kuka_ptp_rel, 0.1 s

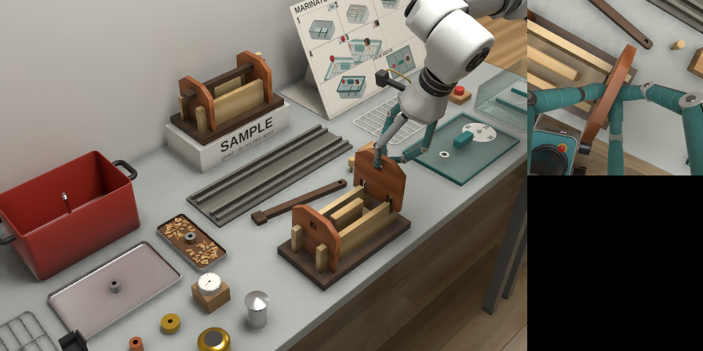R joints 111 57 -85 133 -90 94 1, 411 -164 162, 36 -2 -93, -25 -97 -8, 6, tips 0 -17 199, 7 2 198, -3 3 198. Torso joints 316. Base. Camera 64 688 865, 46 -62 -63, -82 -58 -3

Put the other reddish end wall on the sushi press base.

PTP_REL {A1 -0.24, A2 0.19, A3 -0.12, A4 0.22, A5 -0.30, A6 -0.15, A7 0.02}
GRIP(5.0)
